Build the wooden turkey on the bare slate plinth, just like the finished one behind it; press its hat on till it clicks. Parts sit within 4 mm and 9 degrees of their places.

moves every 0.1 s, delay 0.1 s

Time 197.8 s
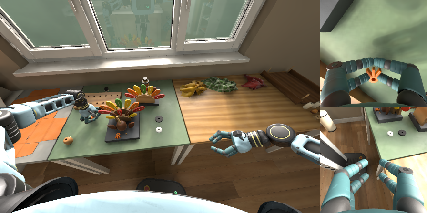C551 R560629288428569510511498599023t519480631i519520631m481520631r481480631e624557218 L385660344500600500440500420000t519506607i519494607m481485608r481515608e384568277

L507492466500508500500t500500501i500500501m500501499r500499499
L511491446500511500500t500501500i500499500
L515491428500516500500
L519490416500518499500
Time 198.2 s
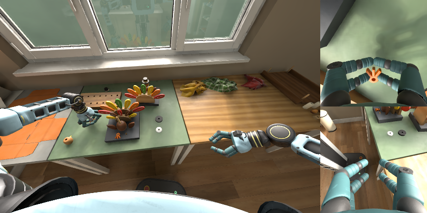C551 R560629288428569510511498599023t519480631i519520631m481520631r481480631e624557218 L387658334499600500433500426000t519507608i519493608m481485608r481516608e379565270

L526490413499521499500t500498500i500502499m500503499r500497499
L535489417499523499500t500497498i500505497m500506497r500494497
L548489431499524499500t500496498i500506497m500507496r500493496
L561488449499525499500t500499500i500501500m500502499r500498499
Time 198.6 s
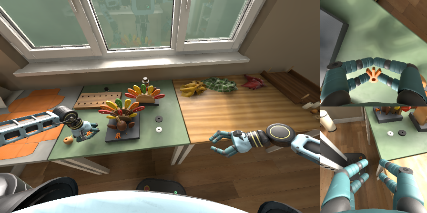C551 R561628288428569510511498599023t519480631i519520631m481520631r481480631e624557219 L395655309499600501419500442000t519506608i519494607m481486608r481515608e371559251

L574489472499525499500t500500501m500501499
L582489493499524499500i500499500
L587490509499523499500t500500499r500498499e516516559
L587491519499521499500i500501499m500502499e524519569
